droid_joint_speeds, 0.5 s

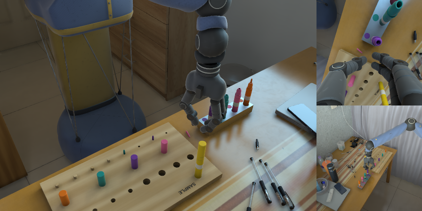R joints 108 11 -118 78 -70 22 130, 884 1 80, 0 0 -100, 89 45 0, 12, tips 0 -18 177, 15 16 178, -15 16 178. Torso joints 552. Base. Camera 1369 -461 686, -65 42 -64, 54 84 0

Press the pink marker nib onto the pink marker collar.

[-0.04, 0.12, 0.04, 0.24, 0.03, -0.14, 0.12, 0.92, 0.000, 0.000, 0.000, 0.000, 0.000, 0.000, 0.000, 0.000, 0.000, 0.000, 0.000, 0.000, 0.000]
